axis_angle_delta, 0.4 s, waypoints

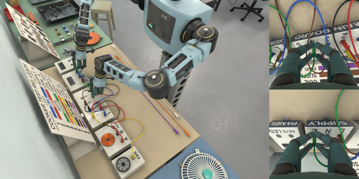R 493 -256 89, 31 0 -95, -1 100 0, 0, tips 18 -5 131, 19 9 131, -19 11 131, -19 -10 132. L 490 -29 89, 30 -7 -95, 23 97 0, 0, tips 18 7 131, 19 -7 132, -19 -11 131, -19 11 131. Base. Camera 664 572 912, -36 -48 -80, -83 55 4

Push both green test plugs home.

right position: -0.1 0.1 -0.4; gripper: 0.0; thumb: 0.0 0.6 -0.1; index: 0.0 -0.6 -0.2; middle: 0.0 -0.4 -0.1; ring: 0.0 0.5 -0.2
left position: 0.0 0.2 -0.4; thumb: 0.0 -2.0 -1.3; index: 0.0 3.1 -2.2; middle: 0.0 3.4 -2.1; ring: 0.0 -3.4 -2.1
base: 0.0 0.0 0.0
